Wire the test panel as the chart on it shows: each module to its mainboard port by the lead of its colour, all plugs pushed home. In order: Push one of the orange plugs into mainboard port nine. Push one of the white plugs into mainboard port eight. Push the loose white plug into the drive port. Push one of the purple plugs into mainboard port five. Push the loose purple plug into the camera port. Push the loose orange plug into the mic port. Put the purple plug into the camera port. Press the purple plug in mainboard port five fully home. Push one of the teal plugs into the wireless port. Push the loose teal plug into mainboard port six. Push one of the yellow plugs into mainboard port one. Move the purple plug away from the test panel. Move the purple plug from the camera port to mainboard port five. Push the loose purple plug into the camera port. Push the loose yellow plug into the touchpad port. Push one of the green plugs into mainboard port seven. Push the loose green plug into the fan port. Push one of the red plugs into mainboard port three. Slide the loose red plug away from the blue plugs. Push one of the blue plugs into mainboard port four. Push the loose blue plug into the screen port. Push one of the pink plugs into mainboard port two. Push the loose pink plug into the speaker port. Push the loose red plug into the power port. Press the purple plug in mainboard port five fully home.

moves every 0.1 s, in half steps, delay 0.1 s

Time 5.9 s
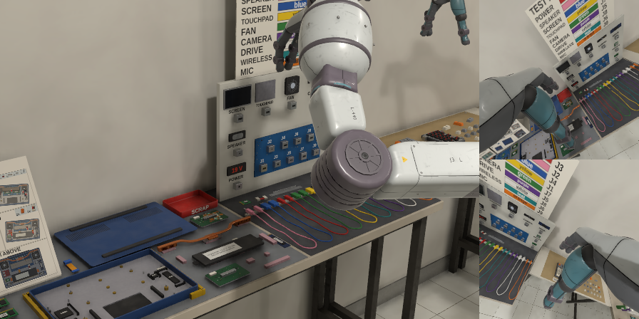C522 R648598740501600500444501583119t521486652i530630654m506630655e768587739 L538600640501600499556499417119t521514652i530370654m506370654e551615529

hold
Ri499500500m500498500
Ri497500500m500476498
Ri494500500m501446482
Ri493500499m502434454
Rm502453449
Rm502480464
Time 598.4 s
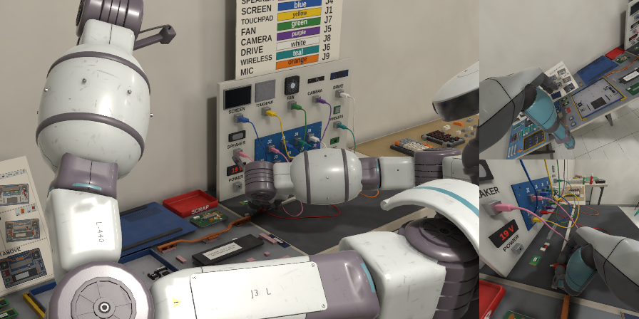C522 R517719695466584543580501560000t524543633i527570636m509556579e625662639 L439600524501600499563499422119t521514652i530370654m506370654e462615414

R501502497501498502500t500498500i500505499m500499511
R501506495502492503500t500497500i499506500m500501509
R504506495502492503500t500497500i499505500m500500507
R503502498m500500504
Ri500503500m500500502
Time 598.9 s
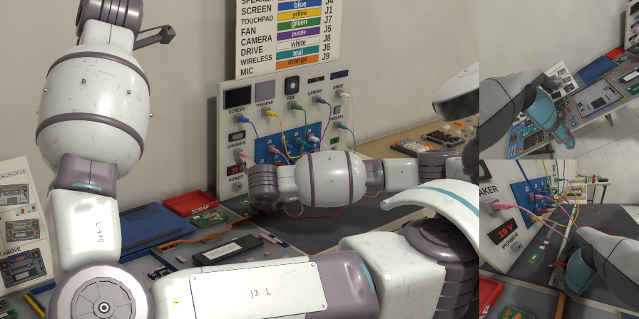C522 R518720694464582543578501562004t524541633i527575635m509555590e628663639 L439600524501600499563499422119t521514652i530370654m506370654e462615414

Rm500500501
hold
hold
R499500503502488499500
R499500503503478498500i499500501
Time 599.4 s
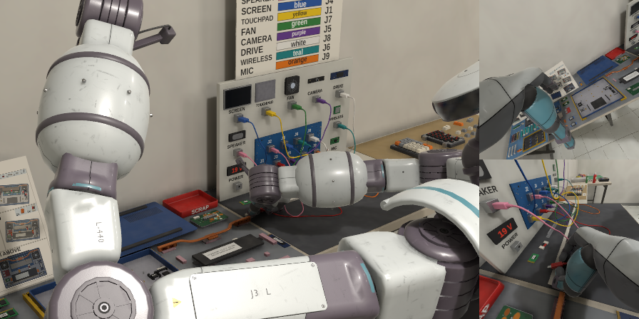C522 R518720693463582543578502563006t524540633i527578635m509555593e628663639 L439600524501600499563499422119t521514652i530370654m506370654e462615414

R500500504503474498500i499499501e535486511
R499500505503474498500
R498502504505474497500
R498502501505474497500
R498502501502484499500
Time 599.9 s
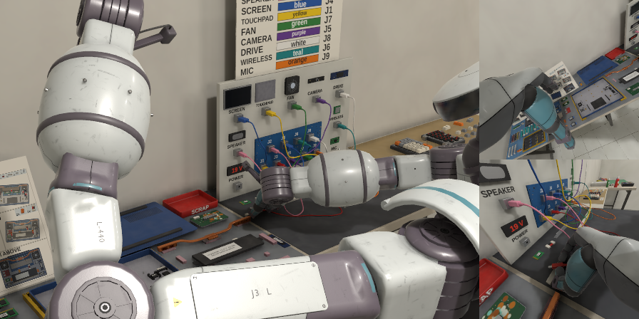C522 R517719694457582538562497579006t524540633i526576635m509555593e636660642 L440600524501600499563499422119t521514652i530370654m506370654e462615414

R501502502
hold
Rt500501500i500498500
Rt500505500i501495500
hold
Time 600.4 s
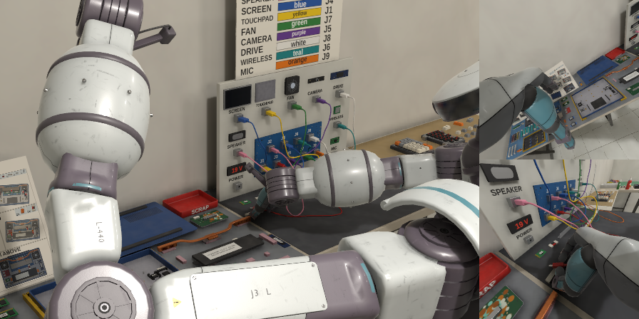C522 R517720694455582535556496583005t524540633i526576635m509555593e639660642 L439600524501600499563499422119t521514652i530370654m506370654e462615414

Rt500504500i501495500
Rt500500499i500498499
Rt501506497i501494497m500500497
Rt501511495i501490495m500499496
Rt501507497i501494497
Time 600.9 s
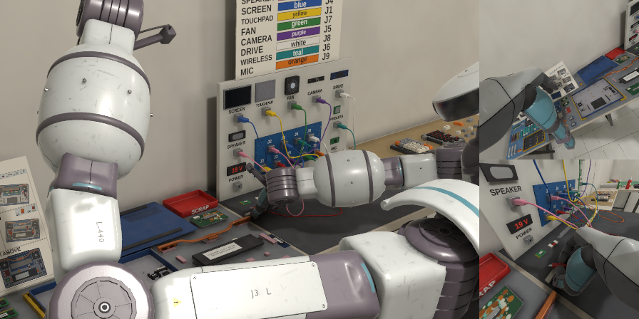C522 R517720694454582535556496583000t524543633i527571635m509555592e639660642 L439600524501600499563499422119t521514652i530370654m506370654e462615414

Rt500505498i501495498m500500496
Rm500500496
Rm500500496
Rm500500496
hold
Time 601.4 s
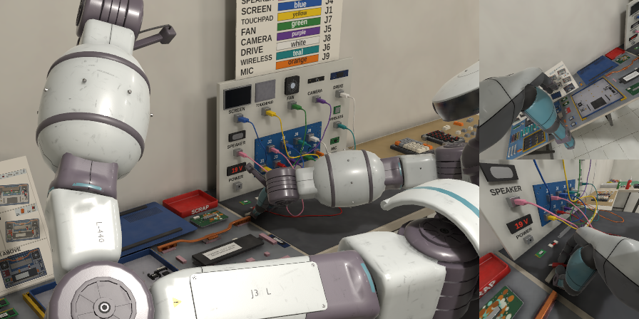C522 R517720694454582535556496583000t524544633i527571635m509554585e639660642 L439600524501600499563499422119t521514652i530370654m506370654e462615414

Rm500500496
hold
Rm500501497
hold
hold
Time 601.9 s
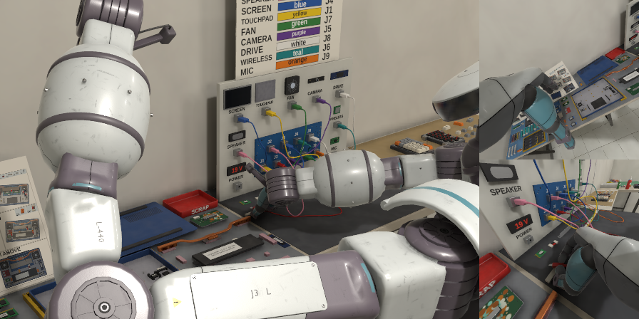C522 R517720694454582535556496583000t524544633i527571635m509555579e639660642 L439600524501600499563499422119t521514652i530370654m506370654e462615414

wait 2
R499500498
R499496498
R499492498
R502488499
R500486507500510500500
R495482519500524500500e460492496
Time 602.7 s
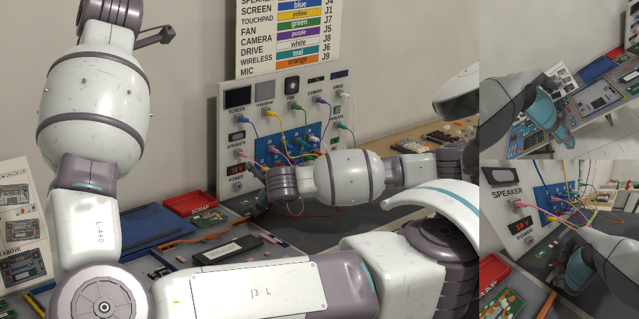C522 R517718694455582535556496583000t524544633i527571635m509555579e639659642 L439600525501600499563499422119t521514652i530370654m506370654e462615414

R486482532500528500500t501506497i501494497m500501499e440488494
R479482543500530500500t501507497i501493497
R472486547499530498500t501508496i501492496
R468490547501530497500t501510496i502491496
R470494539502530499500t501511495i502489495
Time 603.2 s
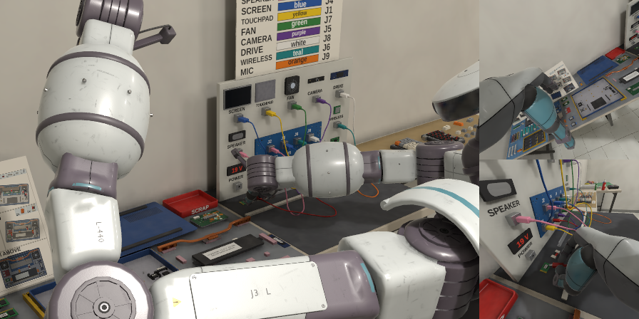C522 R513714703464582545575497566000t524544633i527571635m509556578e623658640 L439600525501600499563499423119t521514652i530370654m506370654e462615414

R475498529502528499500t501512494i502488494
R486498516502516499500t501513494
hold
Rt501511495i502489495
Rt501507497i502493497
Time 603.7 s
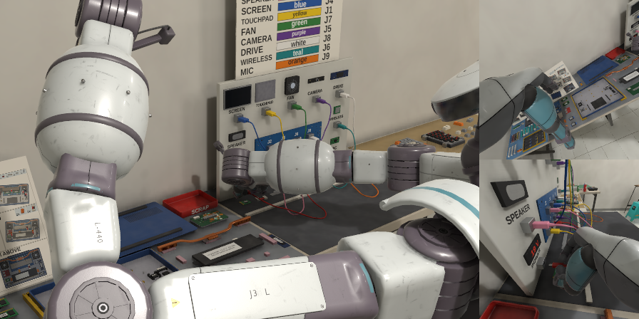C522 R509713710474582551586495552000t524545633i527571635m509556578e607658634 L439600524501600499563499422119t521514652i530370654m506370654e462615414

Rt501506497i501494497
hold
R498500501
R494496506500502500500
R490494511501504502500
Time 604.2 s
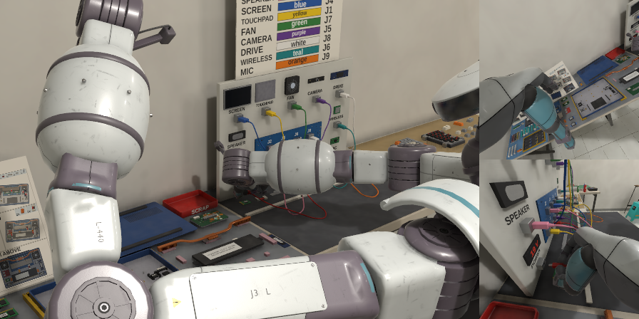C522 R509713710474582551586495552000t524544633i527570635m509556578e606657634 L439600524501600499563499422119t521514652i530370654m506370654e462615414

R489494509
R492498507e487490498
R496500505
R498500504
R498500504
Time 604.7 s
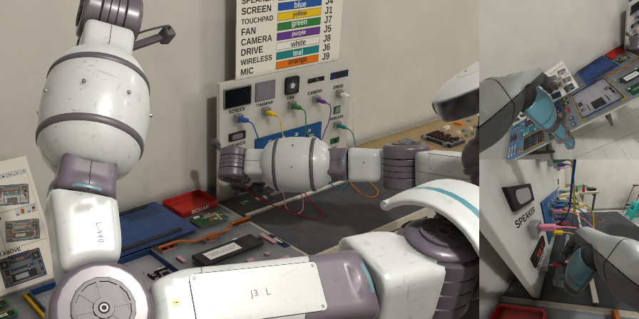C522 R507712713474581552586496550000t524544633i527571635m509556578e603656633 L439600524501600499563499422119t521514652i530370654m506370654e462615414

R499502503i501493497
hold
R501504502i501494497
Ri501493497
R501504502i501494497
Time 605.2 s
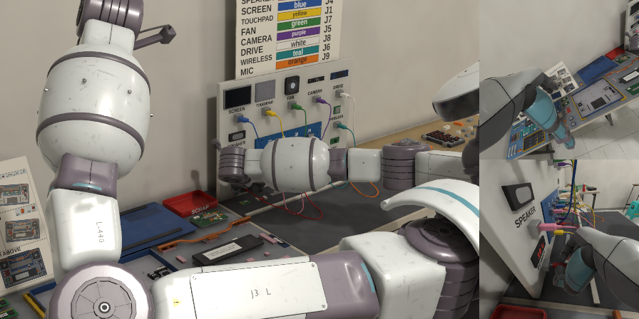C522 R507712713474581552586496550000t524544633i527571635m509556578e603656633 L439600524501600499563499422119t521514652i530370654m506370654e462615414

R501504502
R500504504
R499502503
R498500501t501508497i501493497
R498498501t501509496i502491496
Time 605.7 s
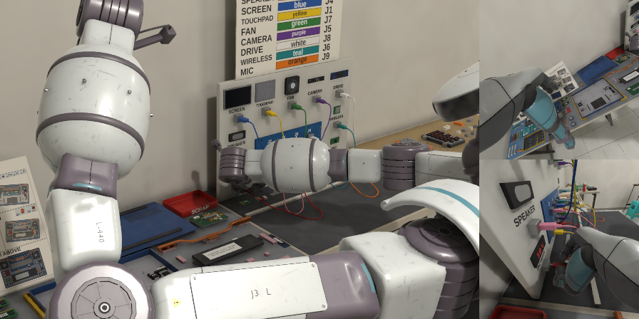C522 R507713713474581552586496550000t524544633i527570635m509556578e603656633 L439600524501600499563499422119t521514652i530370654m506370654e462615414

R497498502t501508497i501493497
R495500503t501509496i501491496
Rt502510495i502490495
Rt502511495i502489495
R498502504t502512494i502488494
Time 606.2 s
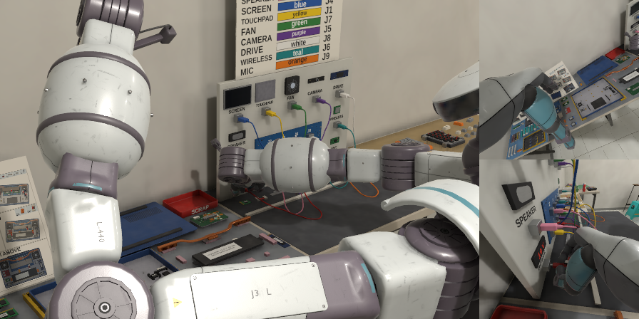C522 R507712713474581552586496550000t524544633i527570635m509556578e602656632 L440600524501600499563499422119t521514652i530370654m506370654e462615414

Rt502513494
hold
Rt503515493i503485492
R497502502501502502500t504519490i504482489
R496504505501504502500t504520489i504481488
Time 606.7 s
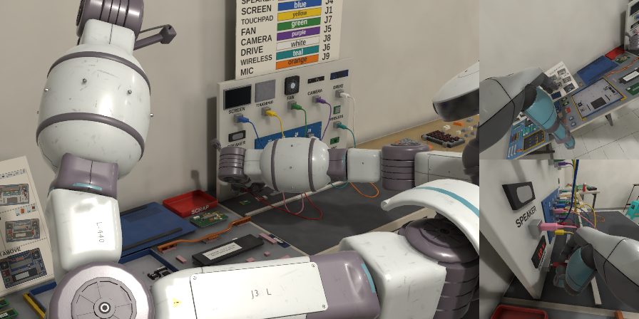C522 R506712714474581552587496550000t523545633i527571636m509556578e602656632 L440600524501600499563499422119t521514652i530370654m506370654e462615414

R497504507501500502500
R497502507501494502500
R498504508504494502500
R495506508508500505500
R492506507505508504500
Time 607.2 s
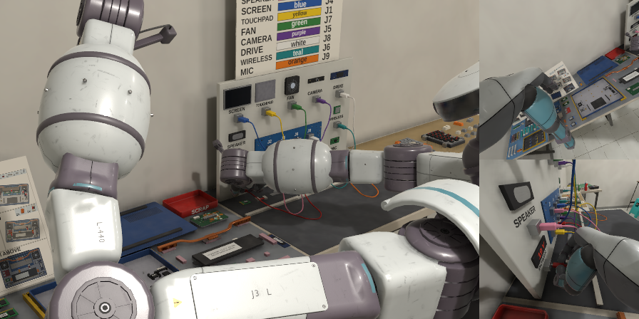C522 R506713714470578555586497551000t523545633i528571636m509556578e604658633 L440600524501600499563499422119t521514652i530370654m506370654e462615414

R490504506500514500500
R491500508491512494500
R492498510487504489500
R496498512490492492500
R497500514496486498500
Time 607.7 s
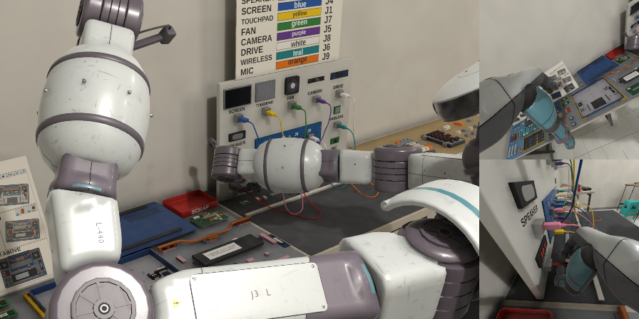C522 R505713714477582552589495546000t522545632i528571636m509556578e597656629 L439600524501600499563499422119t521514652i530370654m506370654e462615414

R498504513506490506500
R496508509511496510500e521504508
R495506508505502504500
R494504509496508498500
hold
